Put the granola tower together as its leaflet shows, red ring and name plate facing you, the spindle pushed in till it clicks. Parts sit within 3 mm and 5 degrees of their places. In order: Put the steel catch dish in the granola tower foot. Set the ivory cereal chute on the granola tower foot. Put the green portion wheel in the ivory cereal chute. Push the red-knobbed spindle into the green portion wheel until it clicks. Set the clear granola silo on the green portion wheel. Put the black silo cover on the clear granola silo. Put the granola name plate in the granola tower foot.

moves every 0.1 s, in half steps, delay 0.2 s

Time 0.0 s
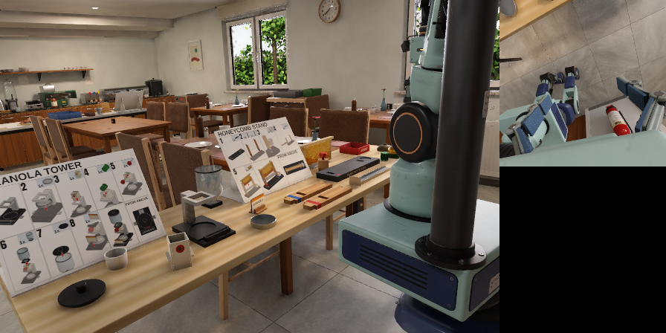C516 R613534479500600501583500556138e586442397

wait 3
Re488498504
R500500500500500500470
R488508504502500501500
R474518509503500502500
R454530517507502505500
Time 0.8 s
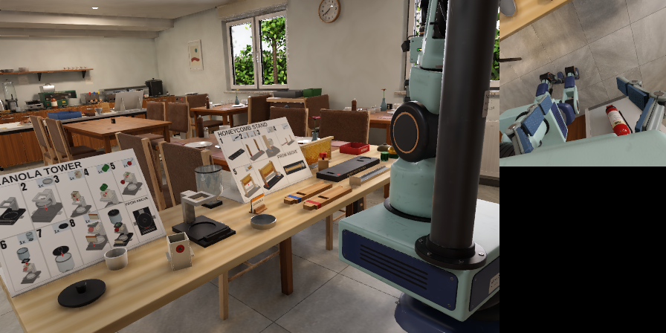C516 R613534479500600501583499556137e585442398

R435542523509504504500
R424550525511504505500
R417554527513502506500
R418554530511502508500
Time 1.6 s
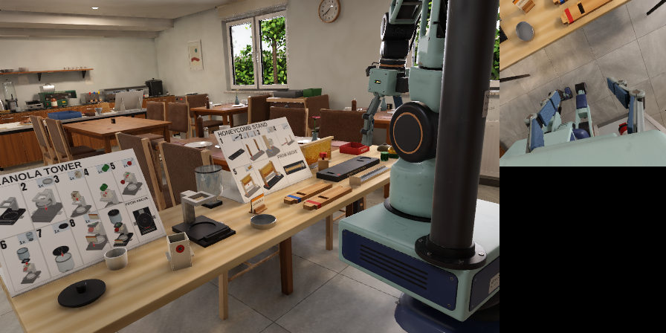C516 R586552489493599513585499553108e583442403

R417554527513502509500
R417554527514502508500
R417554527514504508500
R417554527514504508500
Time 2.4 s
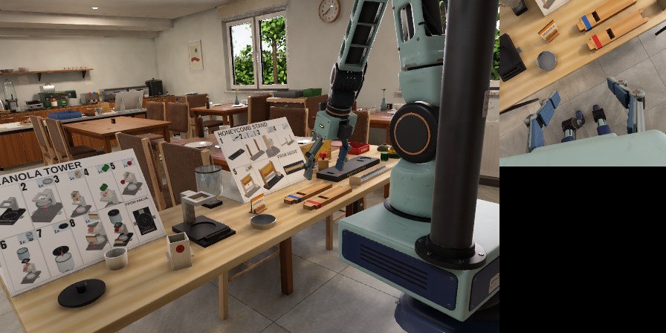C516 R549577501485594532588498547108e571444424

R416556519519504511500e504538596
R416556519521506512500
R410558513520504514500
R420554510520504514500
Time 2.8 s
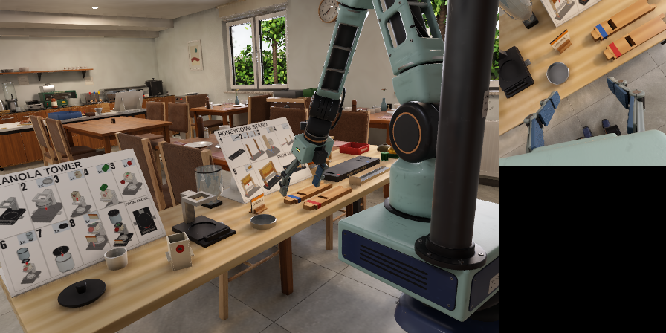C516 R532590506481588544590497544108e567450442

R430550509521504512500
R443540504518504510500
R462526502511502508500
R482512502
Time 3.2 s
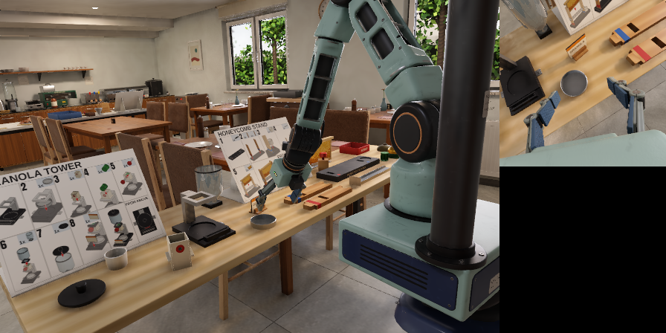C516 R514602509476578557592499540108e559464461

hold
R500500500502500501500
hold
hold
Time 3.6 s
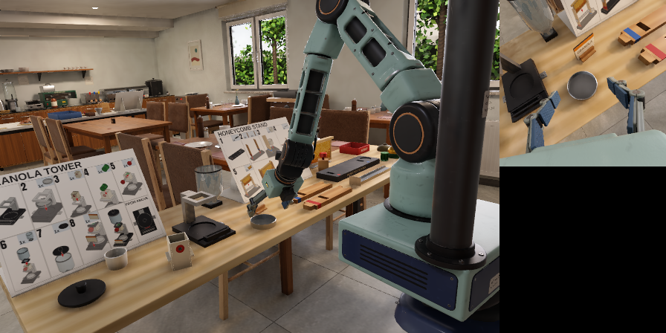C516 R509605509474575561592500539108e555470466

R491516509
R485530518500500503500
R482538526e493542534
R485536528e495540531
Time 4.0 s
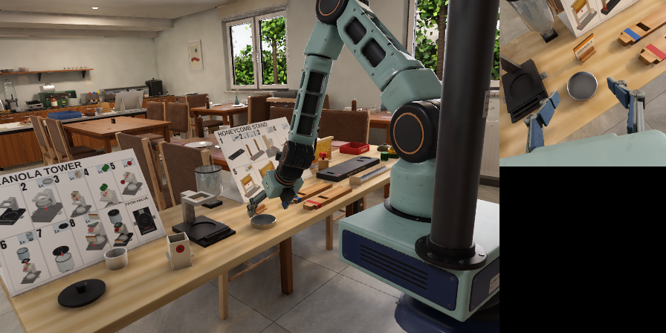C516 R508607510474574562592500539108e554472468

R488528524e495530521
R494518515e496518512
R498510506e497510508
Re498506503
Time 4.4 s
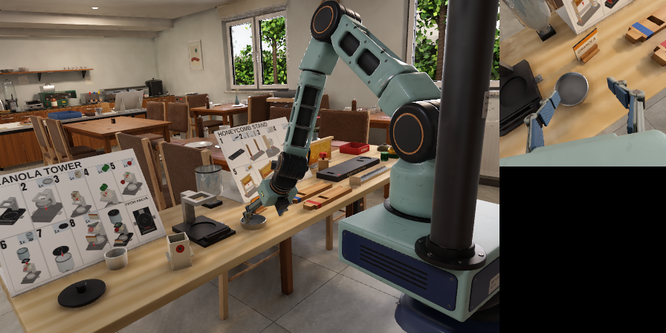C516 R505614516473574562592501539109e553480474

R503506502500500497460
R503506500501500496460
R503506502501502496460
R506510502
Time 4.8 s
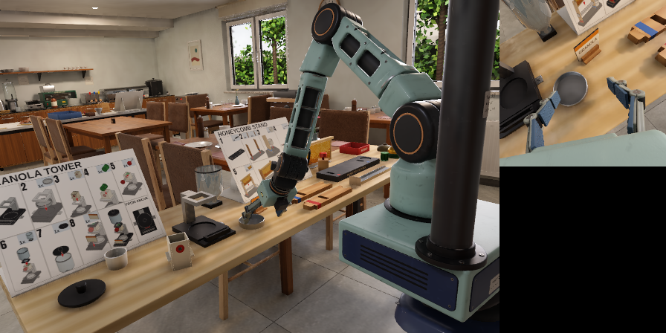C516 R504614516472573562592502539107e554481475

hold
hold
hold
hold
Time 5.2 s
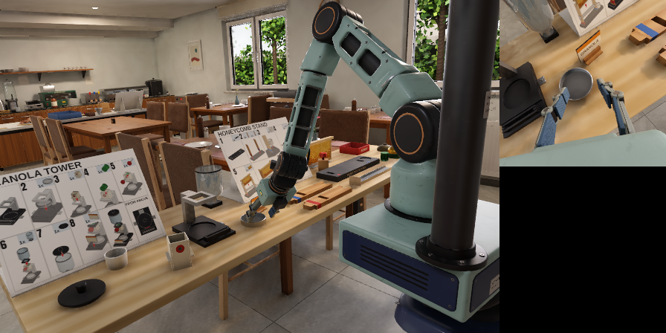C516 R504613516471573562592503539068e554480475

R511500498
R512484494500502493540
R499472492
R484466491
R475478494500500497500
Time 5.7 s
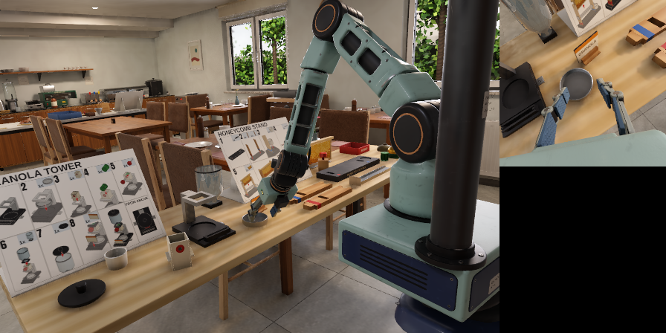C516 R505612516473573562592502539067e554478473

R472492498
R481498499498500499500
hold
R500498500
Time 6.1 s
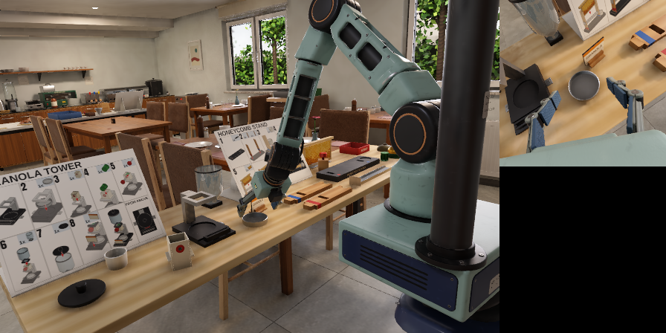C516 R500607515474574562592500539108e550474468

hold
hold
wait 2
R500514510
R499526522
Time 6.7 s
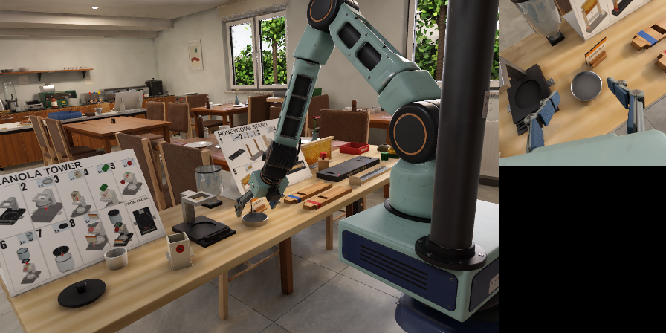C516 R499607515474574562592500539108e550474467

R497532529
R493530527
R493524520
R494516513
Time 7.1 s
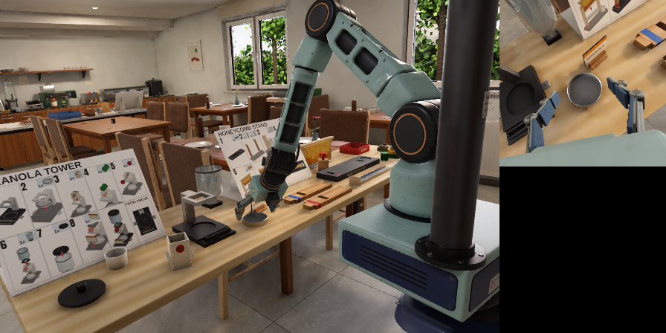C516 R499613520474574562592500538108e549480472

R497508505
hold
R500500500
R500500500500500500460
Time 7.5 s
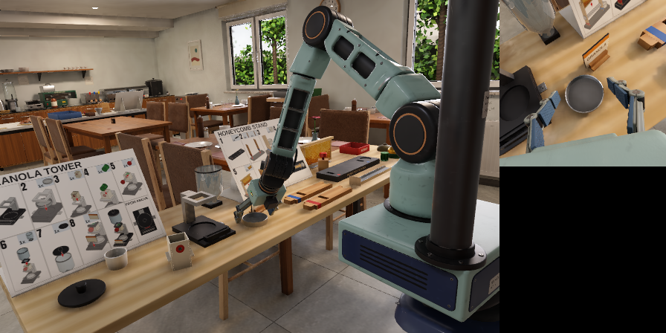C516 R498615522474574562592500539108e548482473

hold
hold
hold
hold
hold
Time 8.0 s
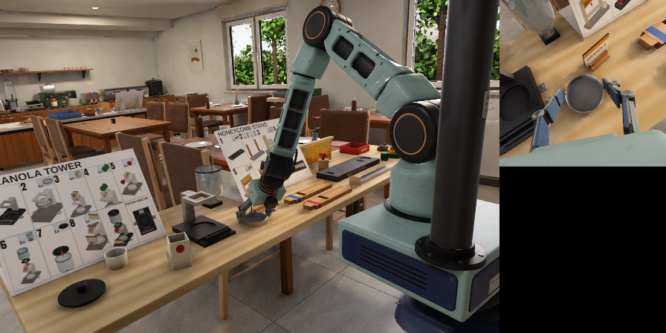C516 R498615522474574562592500539085e548482473

hold
hold
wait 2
R500482500e511488495
R500468500500498500500e518474488
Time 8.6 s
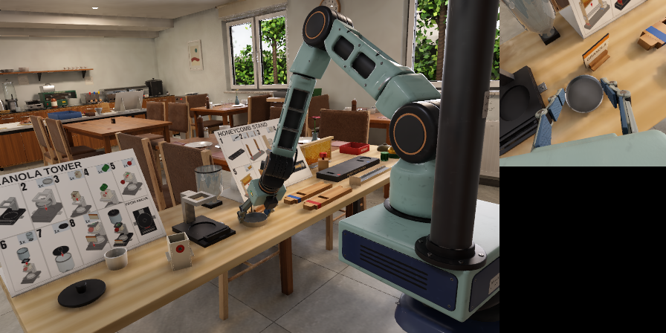C516 R498615522474574562592500539083e548482473

R506468499500488500500e529472491
R506476495500476500500e542478500
R493474485500470500500e542478500
R474470472500468500500e529476491
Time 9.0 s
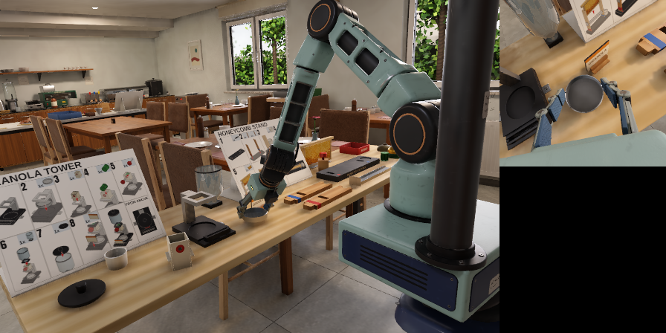C516 R498610522472574561591500542083e552478472

R453464455500472500500e506472477
R439464445500478500500e484472467
R422478448500484500500
R412496455500490500500
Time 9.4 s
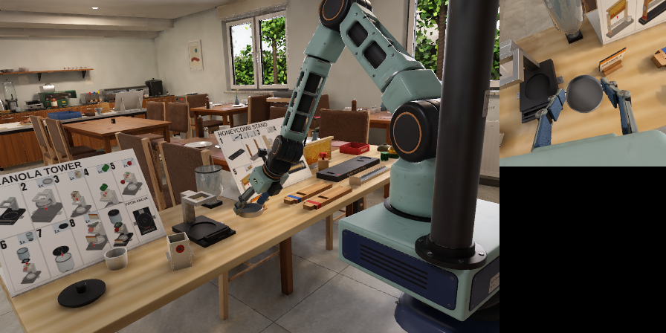C516 R493604515459574553579500561083e557472469

R412510465
R420514471
R440510477
R462506485
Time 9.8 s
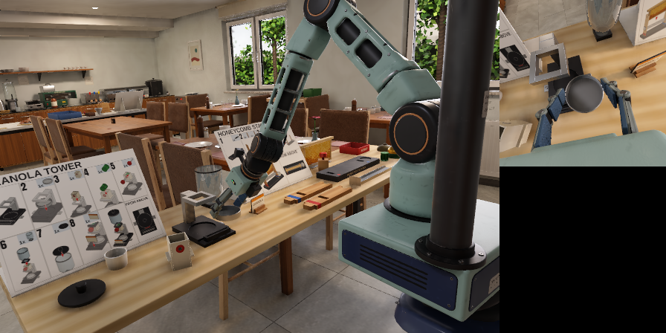C516 R475602506455575549574500568083e545472464

R482502495
hold
hold
hold
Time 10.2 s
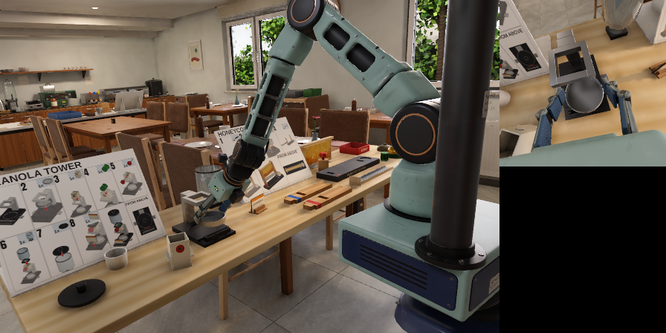C516 R465604502455574549574500567083e537475461

hold
R490506508
R477512516
R468516524
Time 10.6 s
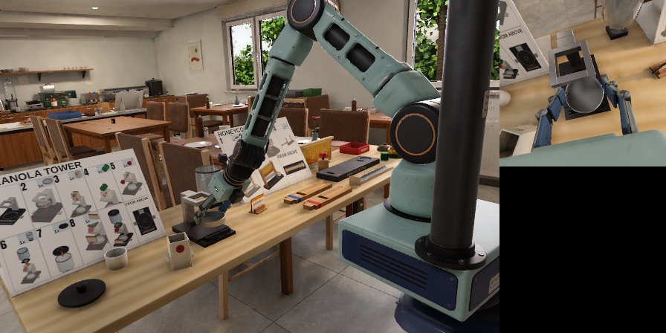C516 R465604502455574549574500568083e538475461

R466516525
R472518522500500503500
R479518517
R489516509
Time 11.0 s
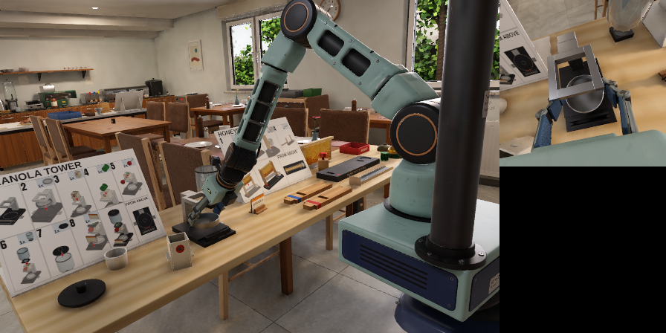C516 R459607507455575549574500568083e533479462

R496518502e498518513
R500516500e501516513
R500512500e499512509
R500506500e499506504
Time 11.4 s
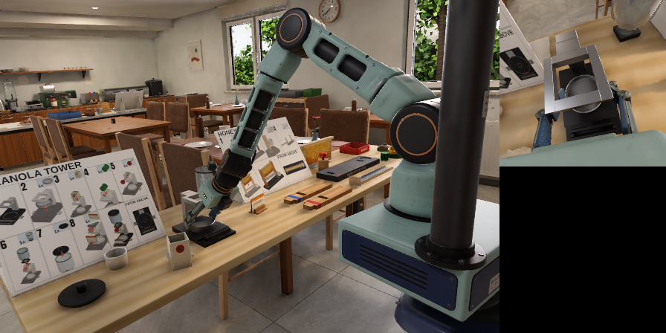C516 R456611509454574549574500567083e531484465

Re500502500
hold
hold
hold
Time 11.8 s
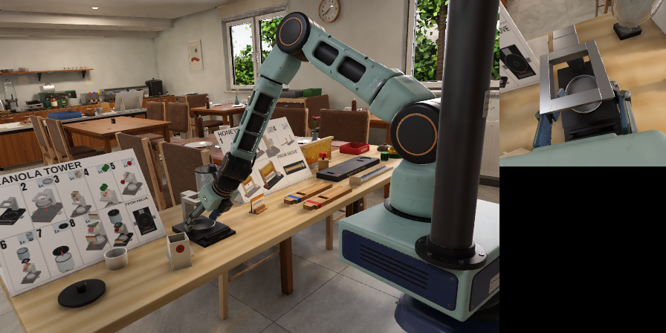C516 R456613509454574550574500568083e531486466

R500502500500500500521
hold
hold
hold
hold
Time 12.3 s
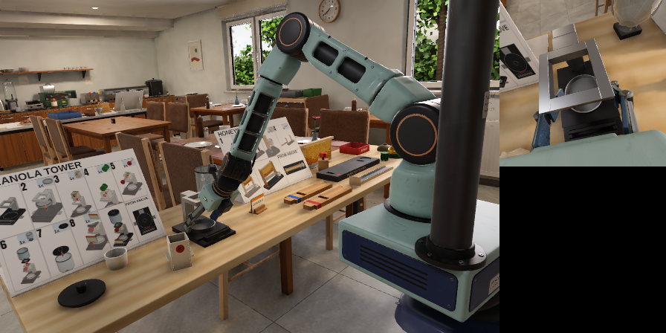C516 R456613509454574550574500568093e531486466

hold
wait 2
R510490490
R521480478
R530468465
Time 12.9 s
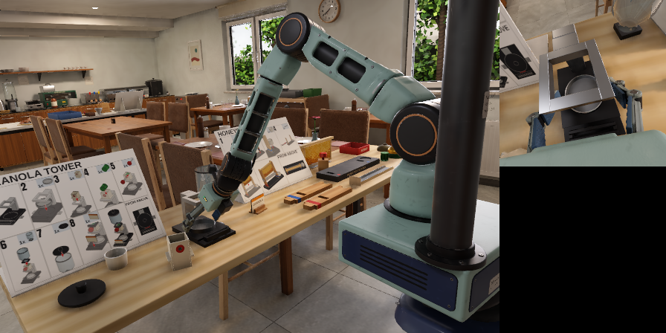C516 R456613509454574550574500568104e531486466

R534462455500502500472
R520454443500510500500e504452456
R499450431502516501500e482454439
R486448422503520500500e472458424
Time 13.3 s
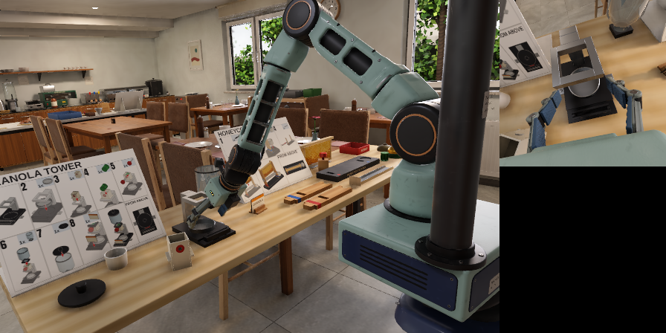C516 R462605501455574550575501566101e535478462

R483450420503522500500
R480458413504522501500
R480468407504522501500
R480484403503520500500
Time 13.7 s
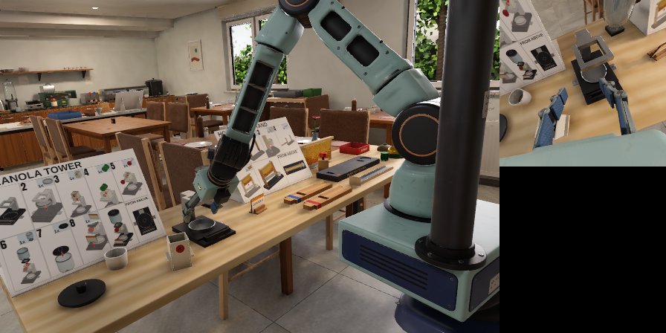C516 R460594484462572558584501555076e531468448

R482498404503518500500
R483510410504516501500
R486516419503514502500
R489516439502510501500
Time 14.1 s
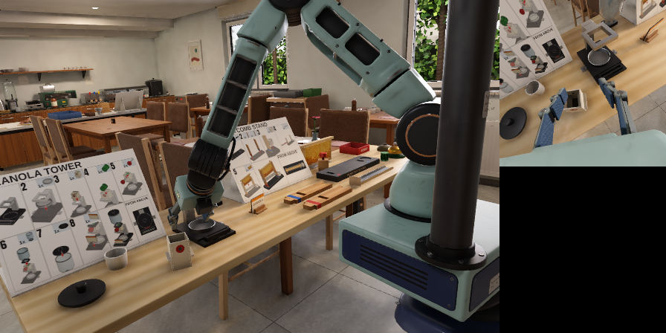C516 R455591462470570564591500542076e522468435

R492512463500508500500
R495506482
hold
R500500500
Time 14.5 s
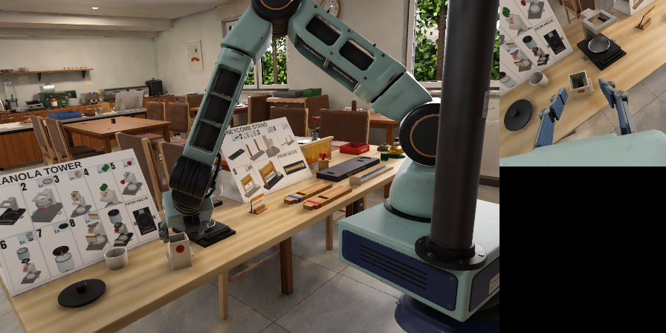C516 R453594451475569567594500535076e514473428

hold
hold
R491512506
R482526512499498502500
R479536522
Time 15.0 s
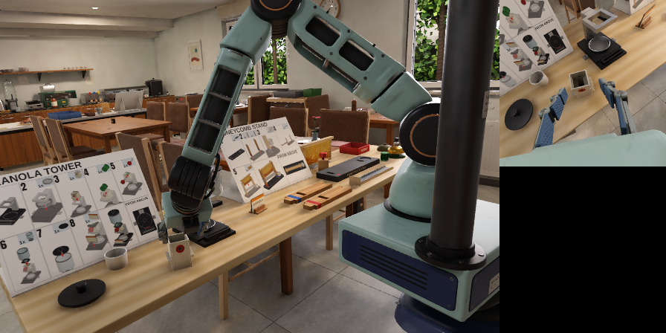C516 R453594451475570567594500535076e514474428

R480538532499500502500
R484536533e484532523
R489532529e487528522
R491522523
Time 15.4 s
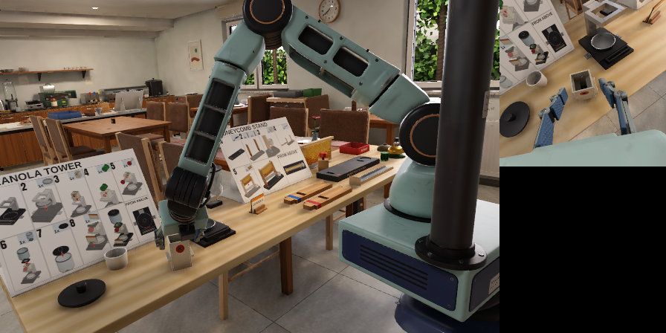C516 R449601455474570567594501535076e510480431

R494516515
hold
R499502502
hold
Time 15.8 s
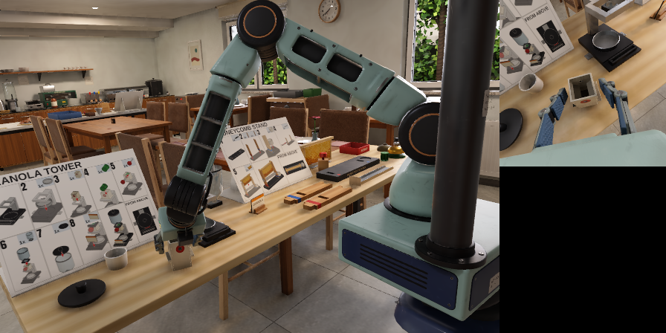C516 R447607461474570567594501535076e508484434

R500500500500500500460
R500500500500500500460
R500500500500500500460
R500500500500500500469
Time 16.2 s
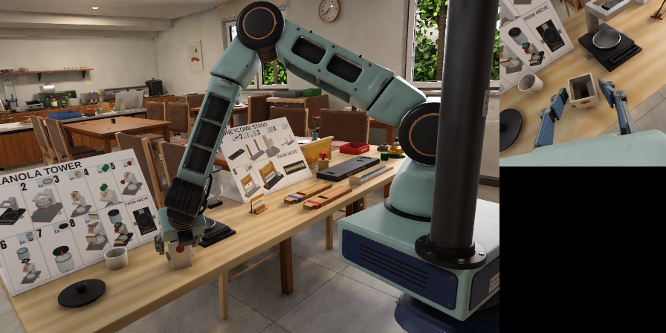C516 R447607461474570567594501535070e508485434

hold
hold
hold
hold
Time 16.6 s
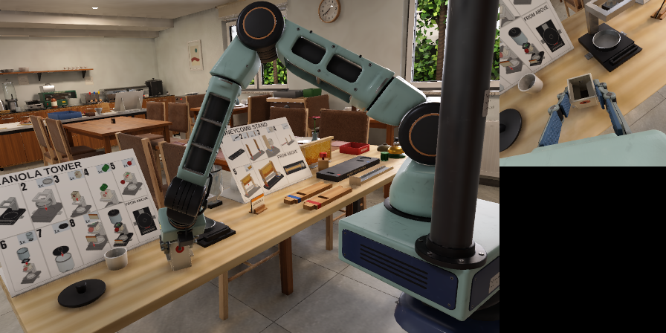C516 R447607461474570567594501535049e508485434

R500482500
R499464502
R500444510500498500500
R498430523500496500500
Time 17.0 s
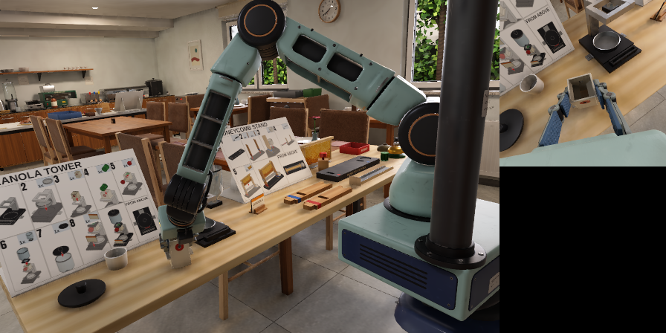C516 R446604461474570567594501535049e508483434

R499418536500494497500
R499414546501494496500
R501420554500492497500
R502424563500492497500
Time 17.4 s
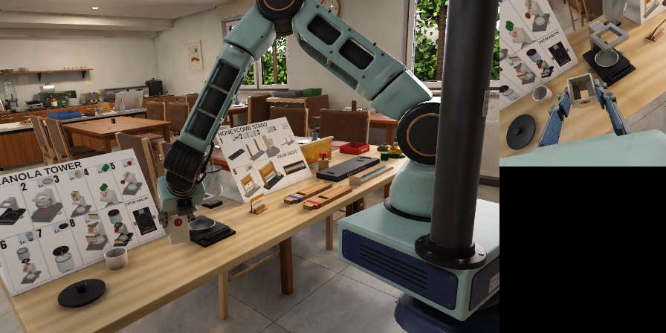C516 R446588467472570565592500539049e517472435

R505434572501490496500
R508442579501490496500
R512454587500490497500
R514464591500488497500
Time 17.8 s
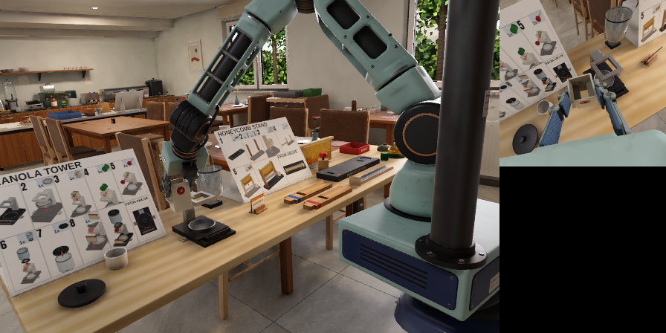C516 R448573481470571563589498545049e530462437

R518476593499486494500
R520486590500484493500
R523502575499480492500
R520512555499476492500
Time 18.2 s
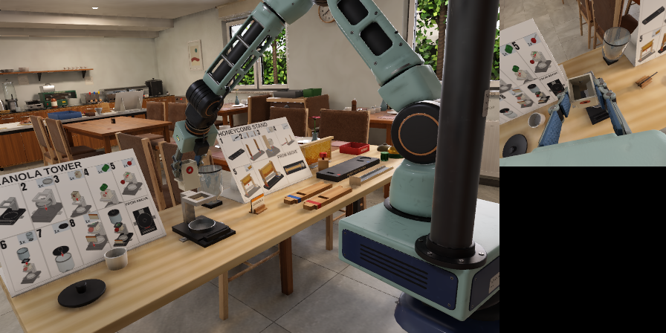C516 R451565501467573559584495554049e540459442

R508512520500478493500
R497506490501486496500
R496502485501494496500
hold
